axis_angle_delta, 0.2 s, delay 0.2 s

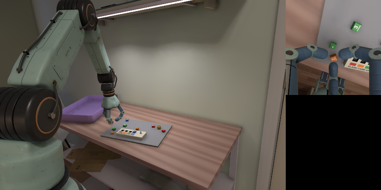R 446 249 57, 0 -1 -100, -3 -100 1, 23, tips 0 -20 132, 17 10 132, -17 10 132. Base. Camera -174 -452 476, 75 59 -29, 60 -80 -7

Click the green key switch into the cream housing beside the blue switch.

position: 0.0 0.0 -0.8; rotation: 0.00 0.00 1.00 33.2; gripper: 2.3; thumb: 0.0 0.0 0.0; index: 0.0 0.0 0.0; middle: 0.0 0.0 0.0
